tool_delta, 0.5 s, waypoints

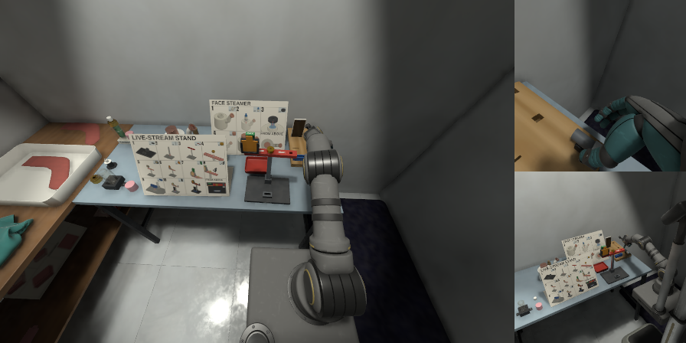R 330 627 651, -3 91 42, 100 0 6, 45, tips 12 11 105, 20 68 105, 5 68 106. Base. Head 2 52. Camera 1543, 0 78 62, 100 0 0

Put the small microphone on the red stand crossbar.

R497518524495504511501t500501500i500500500m500500500 B500500500 E499499
